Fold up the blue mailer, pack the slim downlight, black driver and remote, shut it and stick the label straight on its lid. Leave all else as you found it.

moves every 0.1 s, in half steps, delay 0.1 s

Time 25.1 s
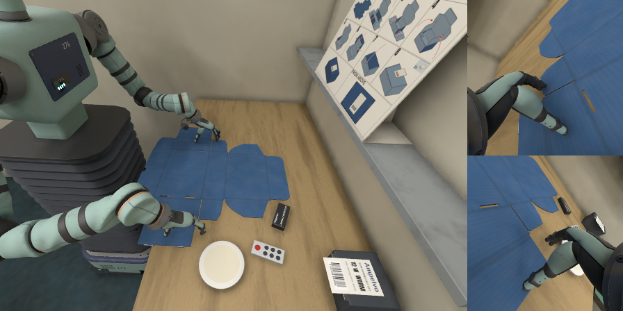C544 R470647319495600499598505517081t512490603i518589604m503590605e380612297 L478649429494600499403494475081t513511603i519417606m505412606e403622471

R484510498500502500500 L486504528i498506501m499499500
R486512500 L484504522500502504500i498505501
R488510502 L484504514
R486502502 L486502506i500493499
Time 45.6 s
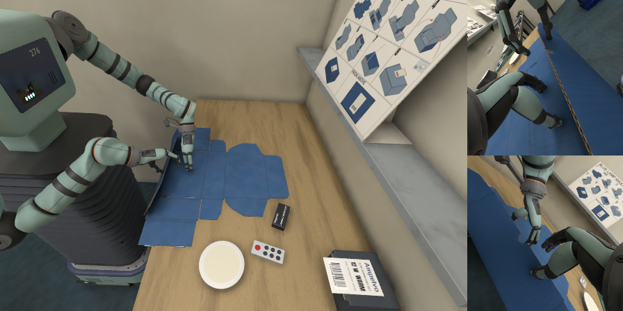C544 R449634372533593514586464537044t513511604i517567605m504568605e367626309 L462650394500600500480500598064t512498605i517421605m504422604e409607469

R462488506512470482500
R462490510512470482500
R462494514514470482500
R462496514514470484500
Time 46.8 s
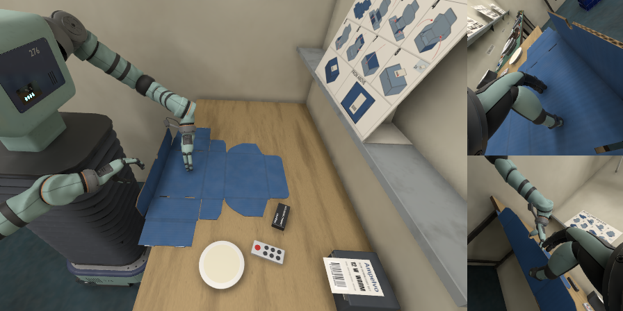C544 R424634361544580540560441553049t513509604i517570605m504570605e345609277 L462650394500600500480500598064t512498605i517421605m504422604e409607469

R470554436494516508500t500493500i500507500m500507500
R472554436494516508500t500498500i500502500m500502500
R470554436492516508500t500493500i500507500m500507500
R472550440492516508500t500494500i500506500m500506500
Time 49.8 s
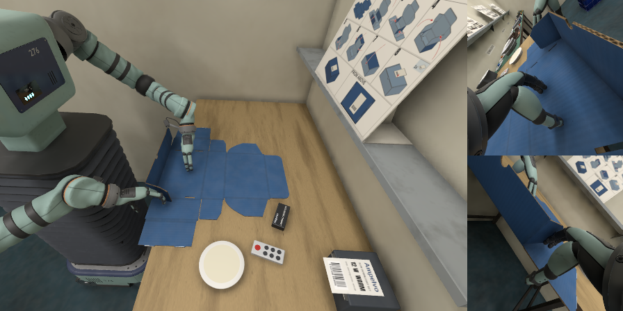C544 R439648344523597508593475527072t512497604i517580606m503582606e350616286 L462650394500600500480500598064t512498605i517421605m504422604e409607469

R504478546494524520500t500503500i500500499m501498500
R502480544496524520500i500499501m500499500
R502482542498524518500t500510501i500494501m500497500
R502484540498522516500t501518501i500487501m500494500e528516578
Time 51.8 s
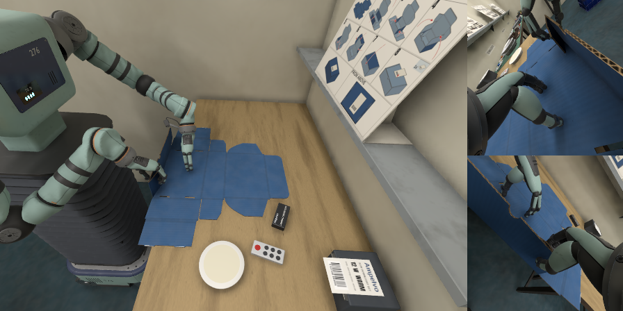C544 R439641363500600500600500503012t514532601i518553603m503559604e368626314 L462650394500600500480500598064t512498605i517421605m504422604e409607469

R498496504500494500500t500501500i500499500m500498500
R498496502500494500500t500502500i500498500m500498500
R498498502500494500500t500504499i500497500
R496498502500494500500m500498500
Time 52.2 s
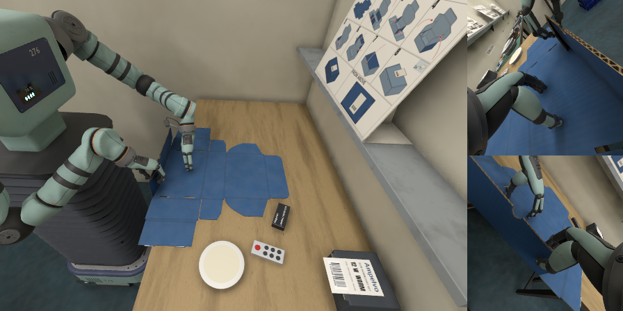C544 R439641363500600500600500508009t513532602i517552604m503555604e368626313 L462650394500600500480500598064t512498605i517421605m504422604e409607469

R496496502500494500500t500504499i500496499m500498500 L500504504
R496498502500494500500t501505499m500498500 L504488506498494500500
R498498502500494500500 L512470510494490498500m500499501
Ri500496499m500499500 L522462524484490492500
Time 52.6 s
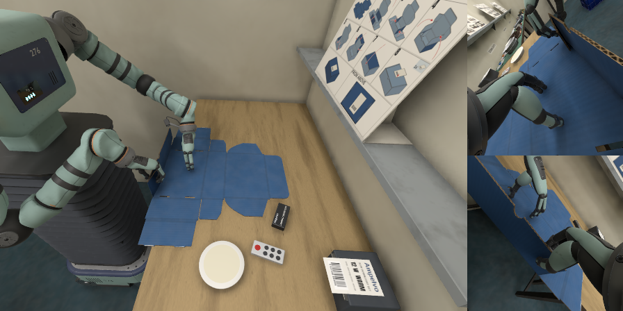C544 R438641364500600500599500512008t513532602i517551604m503553604e368626311 L463648395500600499477501597065t512499605i517421605m503422605e409607470

R496498502500498500500 L530468542474488490500t500499500i500502500m500501500
Rt500506498i500495499m500499500 L536474552470488488500t500496500m500502500
L538476554470488486500t500499500
R496502500500500494500m500499500 L540476554470488486500t500497500i500502500
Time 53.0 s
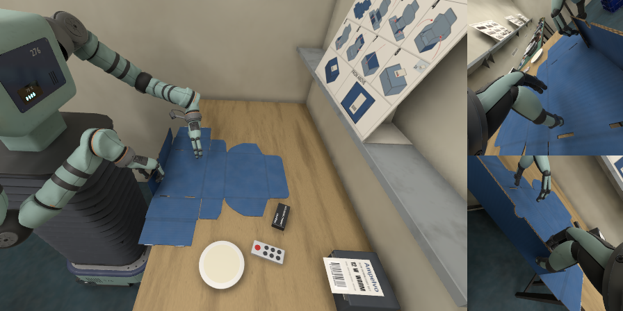C544 R438640364500600500599500514007t513532603i518551604m504552604e368626310 L471642404509598480470522593062t513497605i517423605m504423605e405607476

R492504500500500486500i500494498m500499500 L540478552468488488500t500501500m500501500
R490506498500500482500t500508498i500493498m500499500 L540478552468488488500t500496500i500502500m500501500
R488508498500500482500t500510496i500492497m500498499 L540478552470486486500t500499500m500502500
R488508500498500482500t500513495i499490496m500497499 L540478552470486486500t500496500i500502500
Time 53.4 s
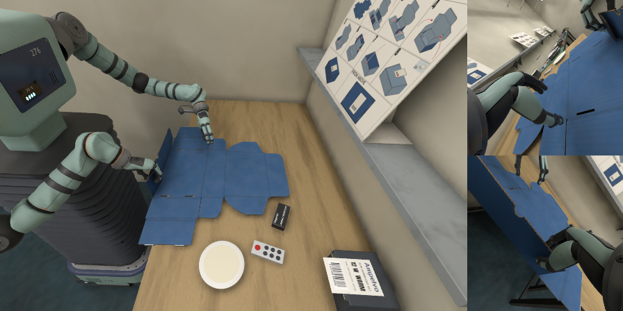C544 R437642364511599500599490513006t514533603i518551604m504551604e366625306 L481637415520589458465546582059t513495605i517425605m504424605e399609480

R490508500498500484500t500515494i499488496m500497499 L538478552470488486500t500501500i500501500m500502500
R494504500500500490500t501516493i499486495m500497499 L536484548472488488500t500501500
Rt501519491i500484494m500497499 L532492544474490490500t500501500i500501500m500502500
Rt501518491 L520514536484494494500t500496500i500502500m500501500
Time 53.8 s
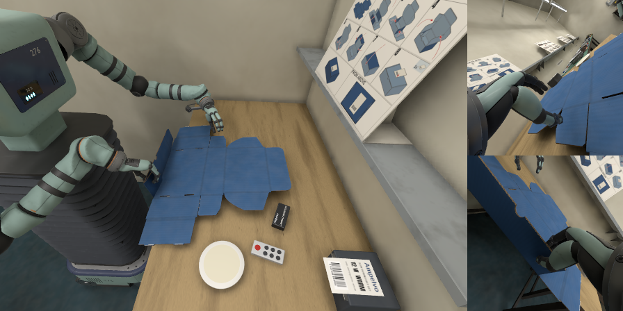C544 R436643364520598499597480513003t513534602i517551604m503549603e363624302 L490632426533575442464566565057t513495605i517426605m504426605e398612477

Ri499483493m500496499 L508536528494496496500t500499500m500502500
Rt501518492m500497499 L502544522t500497500i500502500
Rt500516493i499484494 L498544516t500501500i500501500
Rt500515494i500485495 L498534502
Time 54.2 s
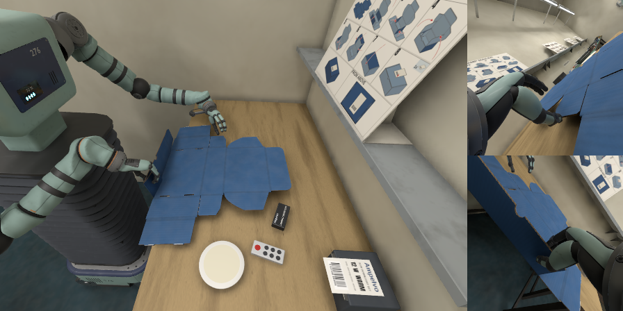C544 R436643364520598499597480513003t513534602i516551604m503548603e363624302 L492640432536570439464571561053t513493605i517428605m504428605e399613473

Rt500514494i500486495m500498499 L498522488t500501500
Rt500514494i499487495 L498508478
Rt500512495i500489496m500499500 L498500476
Rt500511496 L496498474
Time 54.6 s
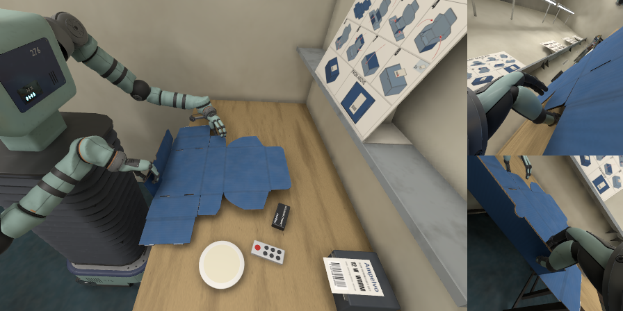C544 R436643364520598499597480513003t513534603i517551605m503548603e363624302 L492645429536571439464571561053t512493605i517428605m504428605e400613470

Rm501500500 L498498474
Rt499510496i499490496 L498498484
hold
hold
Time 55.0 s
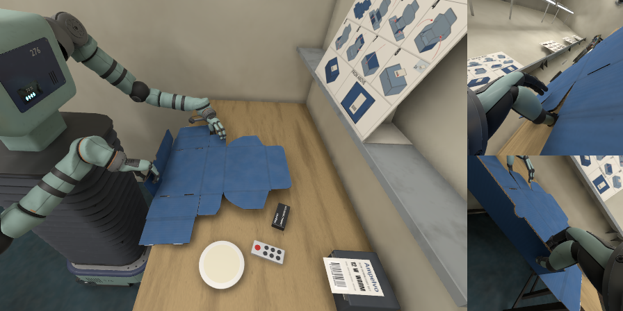C544 R436643364520598499597480513004t513533603i517551605m504548603e363624302 L492645425536571439464571561053t512493605i517428605m504428605e400614468

R502496500500500508500t499508498i500493498 Lt502501500
R506494502502500514500t500503499i500497499e516504516
R506494504502502512500t501500500i500501500m500501500
R504494502500502508500t501500500
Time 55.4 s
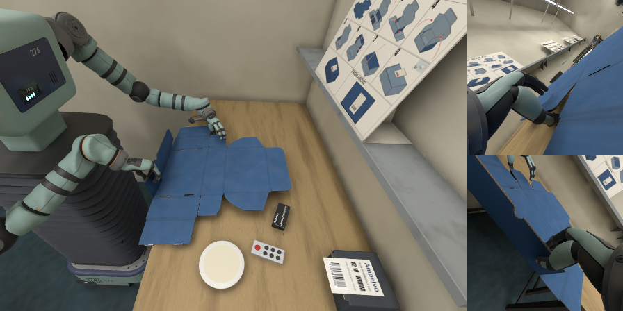C544 R436642364514599500598487513005t513532604i517551605m504548603e364625304 L492645425536571439464571561053t512493604i517428605m504428605e400614468

R504494502500502504500 Lt503501500
R502494500500504502500
R502496498500506500500t500500499i500501500m500501500 L498498498
R502496498500506500500t500498499i500502500m500502500 Lt502502500
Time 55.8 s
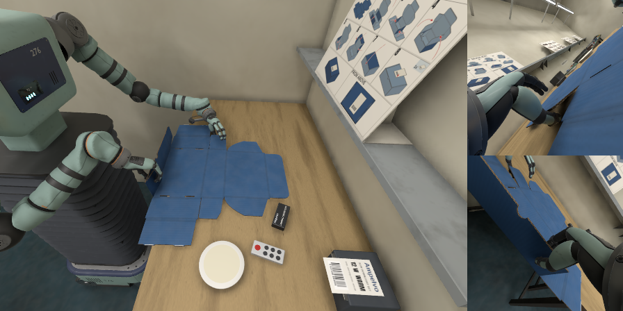C544 R437642365510599499599490510007t513531604i517552605m504549603e365625308 L492645425536571439464571561052t513493604i517428605m504428605e400614468

R502496498502504500500t500498499i501503500
R502494498502504498500t500498499
R502490498500504496500t500494500i501504500m500504501 Lt502503500
R504486500500504494500t500492501i500505500m500505501
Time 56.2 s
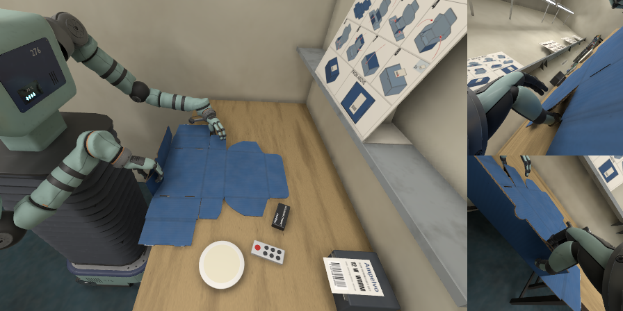C544 R438641364511599500599489506013t513528603i518556605m504551603e365626309 L492645425536571439464571561053t513493604i517428605m504428605e400614468

R506480500502504490500t500490501i500507500m500507501
R506474500502502486500t500491501i500506500 Lt501503500
R506472500502502484500t500491500i500507500m499506501
R506470498502502486500t500495500i500506500m499505501e510496492
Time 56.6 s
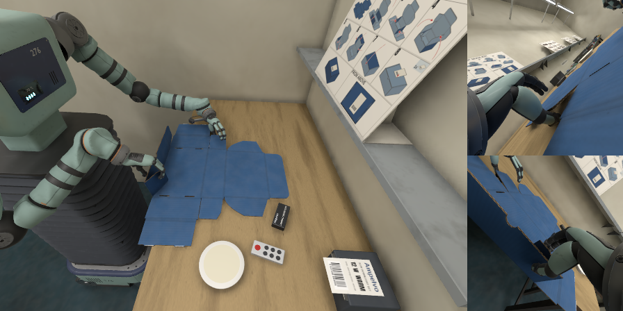C544 R440637365519598500598481504032t513516604i518564605m504558605e365626309 L492645425536571439464571561053t513493604i517428605m504428605e400614468

R508460498500500494500t500497500i500501500e516500508
R510454502500498504500t500497500i500501500m500504500e522504532
R518460512498492512500t500498500i500499500m500503500e538502540 Lt501503500
R526472518496482518500i500501500m500505500e560494530
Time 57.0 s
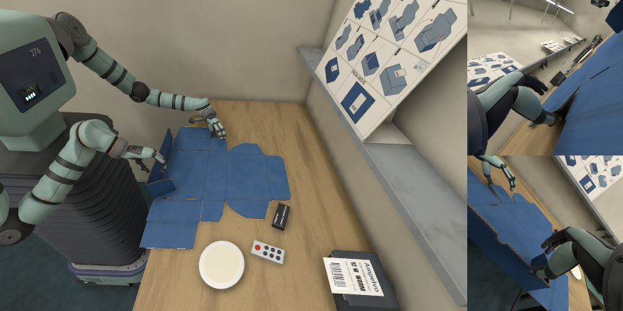C544 R442628365521598501598479505042t513511604i518567605m503564605e368626312 L492645425536571439464571561053t513493604i517428605m504428605e400614468

R532484524496476520500e578482508
R536490528496472520500t500499500i500502500m500504500e580476502 Lt500501500i500502500m500502500
R538498528498470518500t500498500i500503500m500503500e568476504 L498500500t500496500
R538506528498470514500 L496502502t500491500i500505500m500503500
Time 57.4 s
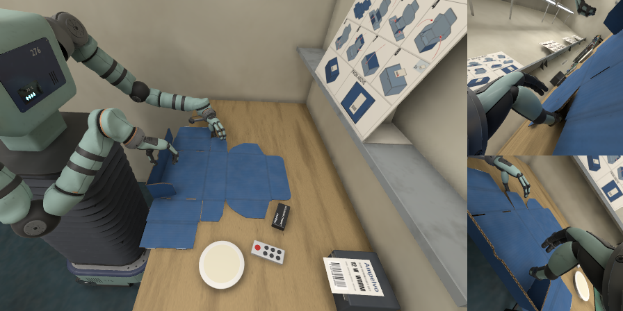C544 R450626371506600500597495524046t513510604i518568605m503568605e384623316 L492645425536571439464571561052t513493604i517429605m504429605e400614468

R538520524498468508500t500496500i500503500m500503500 Lt500486499i500508499m500504499
R540534522500464502500t500498500 L498500502t500490499i500506499m500503499
R540542520502464500500t500496500i500504500m500504500 L498500502t500491499i500505500
R536546518502466500500t500498500i500502500m500502500 L496498502t500499500i500499500m500499500
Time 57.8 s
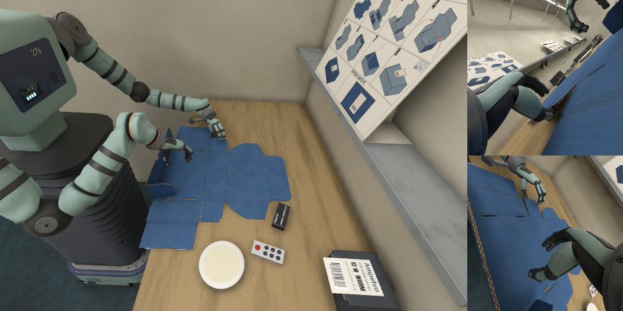C544 R459632377500600499588501548052t513507604i518572605m503571605e395617314 L492646426536571439464571561034t513481604i517436605m504432604e400614468

R524554514502470500500t500498500i500502500m500502500 L496498502500502500500t500498500i500501500m500500501
R512558510502476498500 L496500502t500502500i500498500m500499500
R504552504502484498500 L496500502t500497499i500502500m500501500
R500544500502490498500 L496500502t500499500i500500501
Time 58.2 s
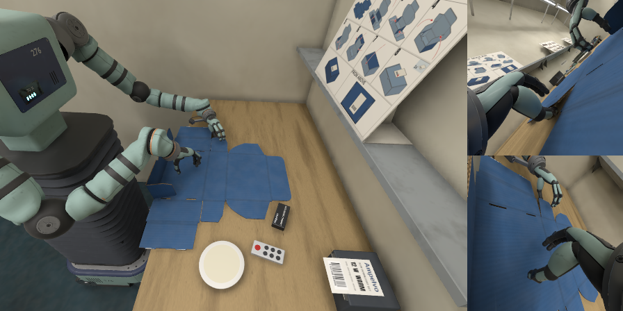C544 R464644380500600499576501565056t513505604i518574605m503574605e399614311 L491647426535571439465571561034t513480604i517436605m504432605e400614468

R498536500 L498500502t500497500i500502500
R498528498 L498496502502500498500t500501500i500499500
R498516498 L496482494508500492500t500498500i500501500
L496470488514500486500t500501500i500499500
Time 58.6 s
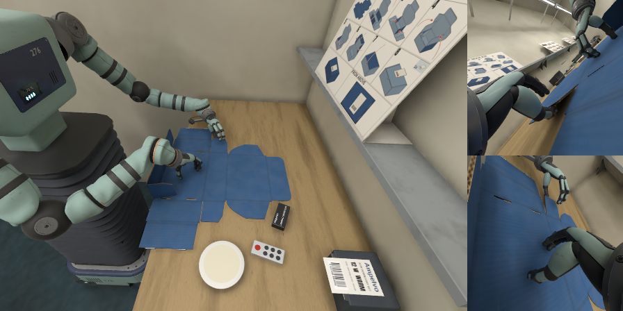C544 R464650380501600500574499568056t513505604i518574605m503573605e398615311 L491647427536571440466570562032t513479604i517437605m504433605e400614468

Rm501502501 L500472484520506490500t500497500i500501500
Rt500499501 L500478482524514496500t501500500i500499500
L500480482524518500500t501497499i500501500
L500482480524520504500t501500500i500499500
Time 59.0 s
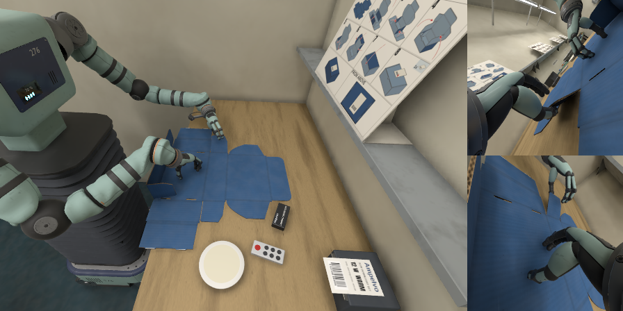C544 R465650380501600500574499568056t513505604i518574605m503573605e398615311 L491642424537578449475561575032t513480604i517437605m504433605e399613471

Rm501503501 L500484482526520504500t500497499i500501500
Ri500501500 L500484482526520504500t500496500i500502500m500501500
L500488482526518506500t501488497i500510498m500509499
Rm501504501 L502490484524514508500t501488497i500510498m500509499
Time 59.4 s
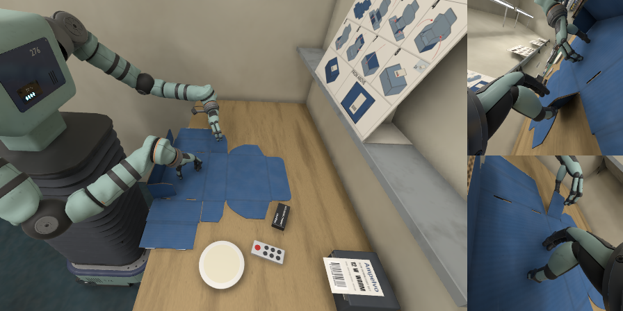C544 R465650380500600500574500568056t513505605i518574605m503573605e398615311 L490639420528588461485544588030t513478604i517439605m504433605e406607474

Rt500499500i500502501 L502492484524512508500t501489497i500509498m500509499
L500494484524512508500t500493498i500505499m500506499
Rm501505502 L500494484524512508500t500494499i500504500m500505500
Ri500502500 L500494484524512508500t500495499i500503500m500504500
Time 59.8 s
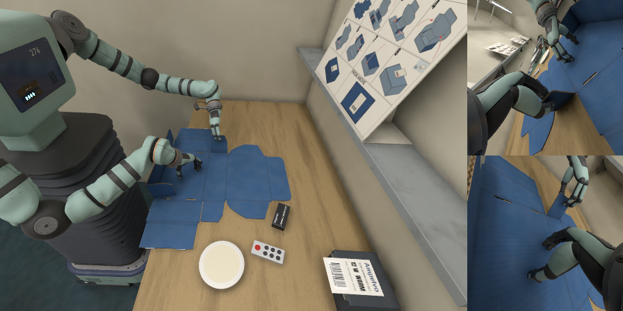C544 R465650380501600500574499568056t513505605i518574606m504574605e398615311 L490639418519595476492526596008t514467601i517449603m504444603e413601474

L502496484522510510500t500495499i500503499m500503500
Rt500499500i500504500m500502501 L502496484522510510500t500495499i500504499m500503500
Rt500505500i500499500m500499500 L500496484524512508500t500495499m500503500
Rt500508500i500496500m500498500 L500496484522512506500m500503500
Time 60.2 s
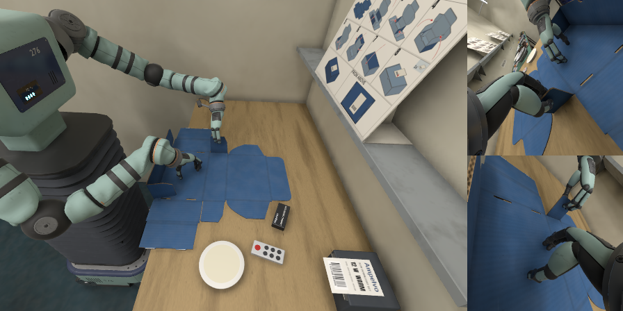C544 R465650380501600500574499568058t513505605i518577606m504573605e398615311 L490638415511599492499509600002t514464601i517452603m504448604e421595470

Rt500510500i500494500m500497500 L500496490514506504500t501494498i500505499m500503499
hold
Rt500509500i500496500 L500498500i500506499m500502500
Rt500508500i500497500m500498500 Lt501493498
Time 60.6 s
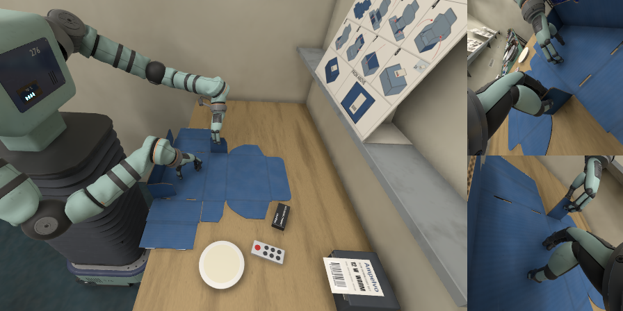C544 R465650380501600500574499568057t513505605i518575606m504574605e398615311 L490638414509600500503500600000t514464601i517452604m504451603e424592467

Rt500506500i500498500 Li500506498m500502500
Rt500505500m500499500 Lt501492498i500506498
Rt500504500i500499500 Lt501491497i500507498m500503500
Rt500503500
Rt500502500i500499500 Lt501490496m500503499
Ri500501500m500500501 Li499508497
Rt500501500
Lt501489496
hold
L500500498t501486494i500509496m500504499
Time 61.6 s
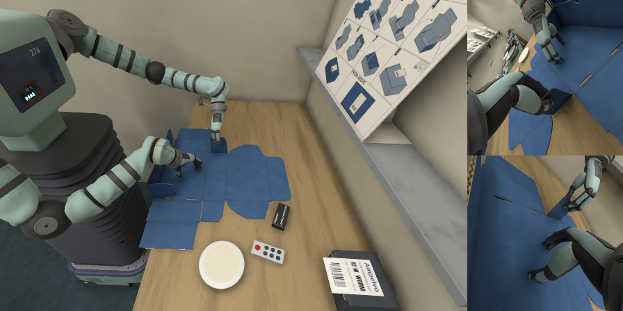C544 R464650380501600500574499568057t512505604i518575605m503574605e398615311 L490638414509600500503500600000t514464602i517453604m504452604e424592467

L502498490500500496500t502480490i499514494m500506498
L502498484500500490500t502479489i499515493m500506497
L492494488500500478500t502479488m500507496
L482492496498500468500
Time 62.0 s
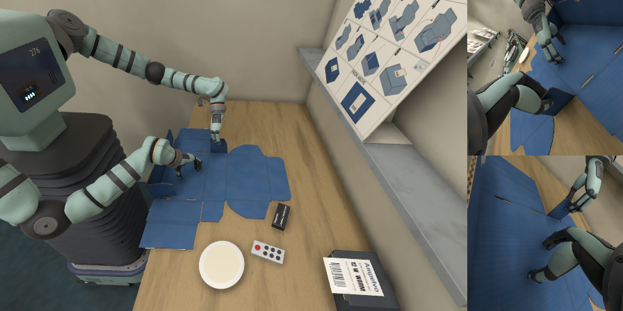C544 R464650380501600500574499568057t512505604i518575605m503574605e398615311 L490638412512599500503500600000t514463602i515453604m503453604e424593467

L476490500498500466500t503479489
L472488500498500464500i503515493
Ri500501500 L468490498498500464500
L466492498498500466500
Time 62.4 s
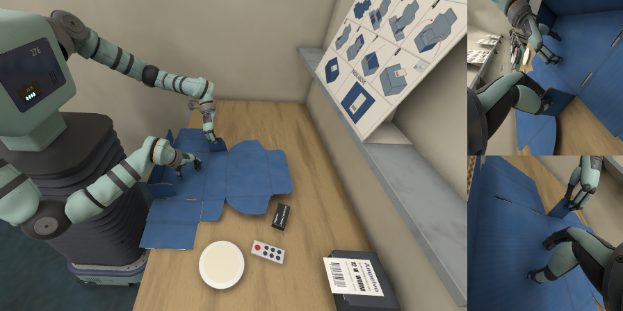C544 R465650380501600500574499568057t513504604i518575605m504573605e398615311 L487636412537593499503500600000t513463602i514453604m503453604e414600476

L464496498498500468500
L462498498498500470500
L460500500500500478500
L460504498500500488500
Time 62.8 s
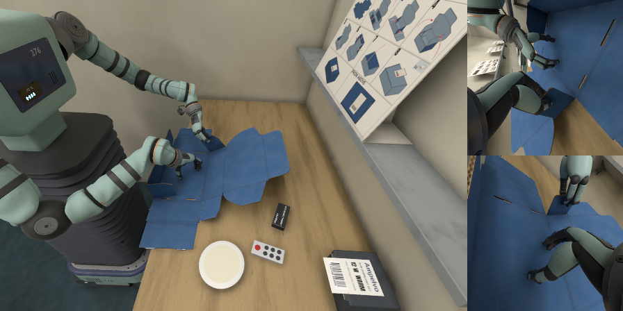C544 R465650380501600501574499568057t513504604i518575606m504573605e398615311 L480636412559580498503500600000t512463602i514453604m503453604e401607481

R498514496498500502500 L464508498500500500500
L466512498500500512500
L468516500500500522500
L472518500502500528500t505478488m501506498
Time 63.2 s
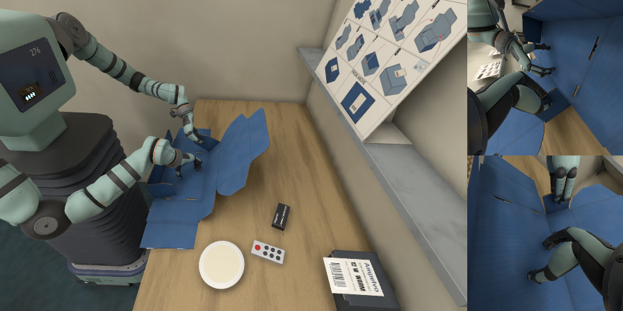C544 R464650380501600501573499568057t513504604i518574606m504573605e398615311 L473638412561579498503500600000t512463602i514454604m503453603e395609483

L478518496500496530500
L484518492496490530500
L490514488494480524500
L496508484492472516500e492520476
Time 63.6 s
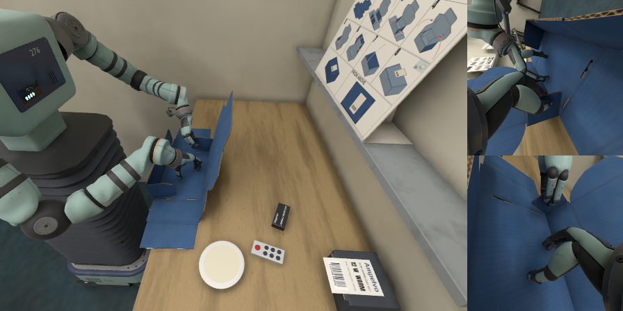C544 R464650380501600501573499568057t513504604i518575605m504573605e398615311 L468642411544590499499502600000t512463602i514454604m503453604e397608483

L500506482490468512500
L502508482490466512500
R498514496 L504506484490466512500
L504506484488468510500
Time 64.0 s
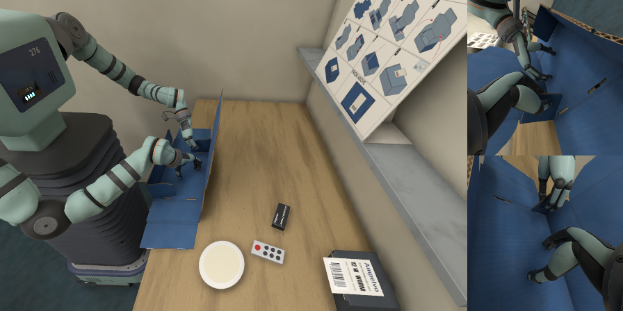C544 R464650380501600501573499568057t512504604i518575605m504573605e398615311 L468643408535594501475508597000t512463602i514453604m504453604e395612478

L506506484488468508500
L508506484488466508500
L508506484488466506500
L508508484486466506500i503517493
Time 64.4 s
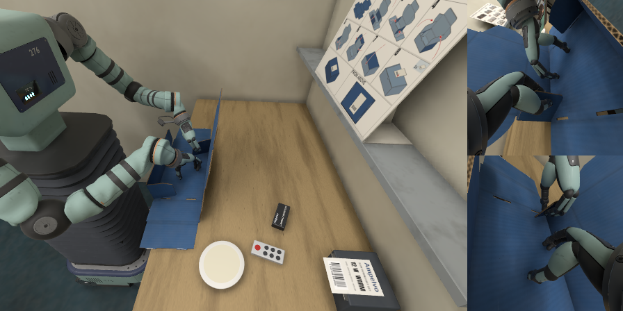C544 R464650380501600501573499568057t512504604i518575605m504573605e398615311 L469643405529596500452514586000t512462602i514453604m504452604e392617471

L510508486486466506500
L510506488488470504500
L506506492492482504500
hold
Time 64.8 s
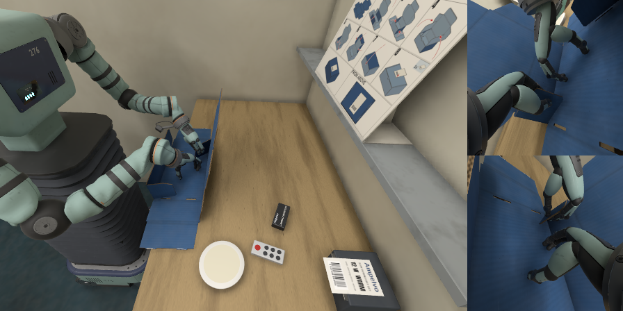C544 R464650380501600501573499568057t512504604i518575605m504573605e398615311 L471643402527596498432521570000t511462602i514453605m504452605e388621462

L498506498500498502500
hold
hold
L498508498t506481490i503518491m500508496
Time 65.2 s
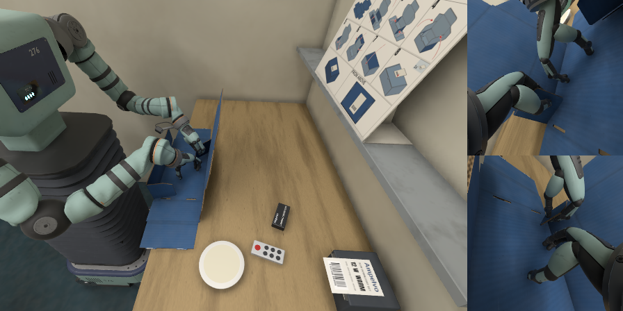C544 R464650380501600501573499568057t512504604i518575605m504573605e398615311 L471644401527596497429521568000t511462602i514453605m504452605e387622461

L498510498
L498512498
L496514498500498502500
L496514500i501517492
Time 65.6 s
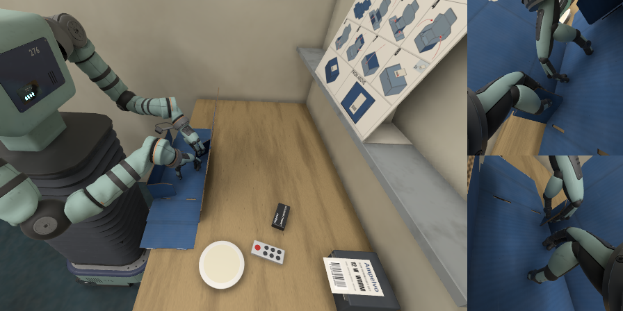C544 R464650380501600501573499568057t512504604i518575605m504573605e398615311 L471644401527596497430521568000t512462602i516453605m503452605e387622461

L498514500
hold
hold
hold
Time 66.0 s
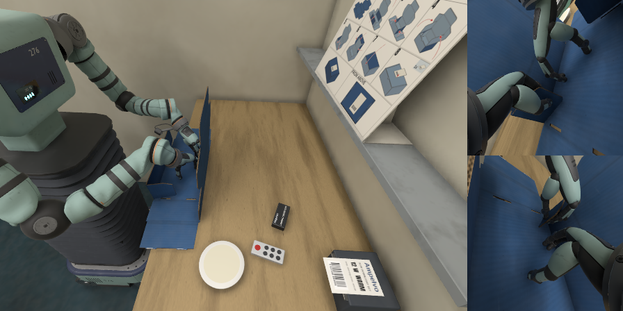C544 R464650380501600501573499568057t512504604i518575605m504574605e398615311 L471645401527596497429522567000t513462602i516453605m503452604e386622461

R502490486498500500500t500506500i500498500m500497500
R504464478500500498500t501511500i500495500m500495500
R502434484506504492500t501518499i500489500m500492499
R496418492512510486500t501518498i500488499m500492499
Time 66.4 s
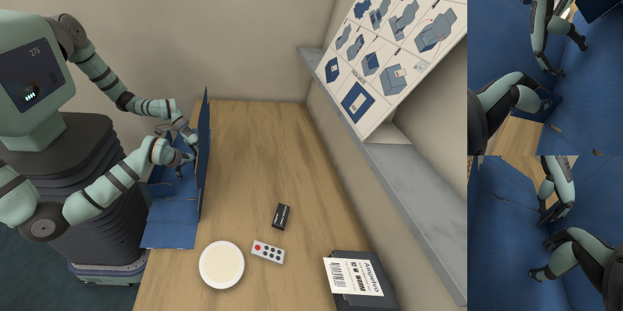C544 R465647378501600501573499568050t513509604i518573605m504571605e398614309 L471645401527596497429522567000t513462602i516453605m503452604e386623461

R490410498516516482500t500496501i500498500m500499501
R488408500518518478500t499492501i500501500m500500501
R494410502518518476500i500502500
R500414504518516476500t500499500i500498500m500497500
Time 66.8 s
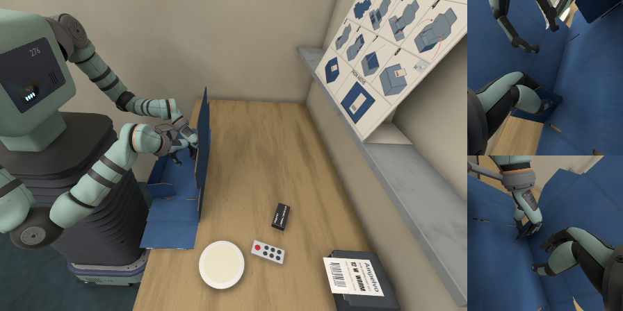C544 R464627377516598511578481559038t513516605i518566605m504567605e395615306 L471645401527596497429522567000t513462602i516453605m503453604e386623461

R506420506518514474500t500505500m500499500
R512424508516514474500t500502500m500498500
R524434508512510480500t500504500i500498500
R536450512508506488500t500499500i500499500m500498500
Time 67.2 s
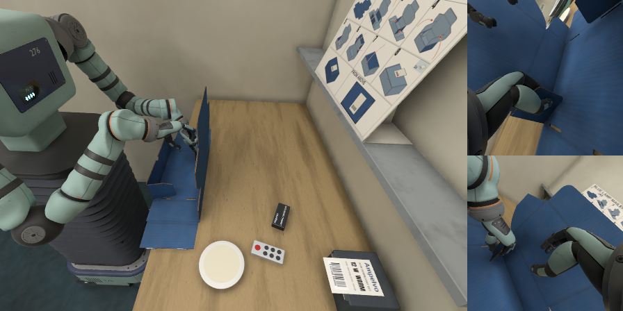C544 R466609378536591521579459546036t513516605i518564605m504565605e394617309 L471645401527596497429522567000t513462602i516453605m503453604e386623461

R546464512
R552476510
R550488506500500498500
R548498500
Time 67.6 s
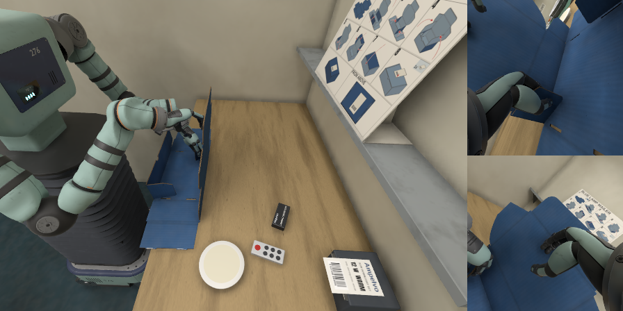C544 R476601381540589523578454542035t513516605i518563605m504562605e402613313 L471645401527596497429522567000t513462602i516453605m503452604e386622461

R544504498m499502500
R538508498
R522504498
R504500496
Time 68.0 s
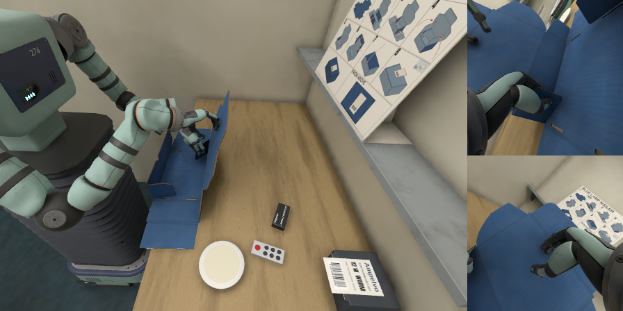C544 R486602381541588523577453543035t513516605i518563605m504562605e407609313 L471645401527596497429522567000t512461601i516453605m503452605e386622461

R476500482
R454502466i500499500
R448508456498494502500
R450514452498486504500t500501500
